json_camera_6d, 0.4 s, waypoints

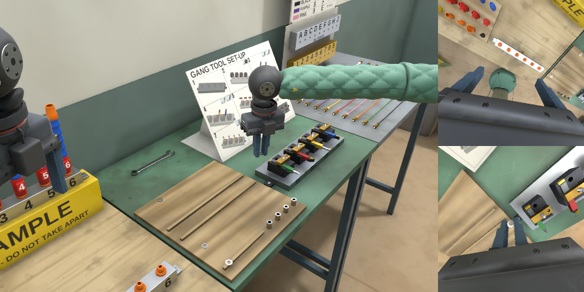R 117 15 1099, 0 85 53, 93 -19 31, 14. L -258 86 522, 0 85 53, 39 -49 78, 110. Camera 1559, 0 -85 -53
{"right": {"position": [0.117, 0.015, 1.099], "rotation": [-0.369, -0.498, 0.785, 0.929, -0.193, 0.315], "gripper": 0.014}, "left": {"position": [-0.258, 0.086, 0.522], "rotation": [-0.919, -0.211, 0.333, 0.394, -0.487, 0.779], "gripper": 0.110}}

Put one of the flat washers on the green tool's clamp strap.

{"right": {"position": [0.183, 0.008, 1.114], "rotation": [-0.369, -0.496, 0.787, 0.930, -0.194, 0.314], "gripper": 0.011}, "left": {"position": [-0.258, 0.086, 0.522], "rotation": [-0.919, -0.210, 0.334, 0.395, -0.486, 0.780], "gripper": 0.110}}
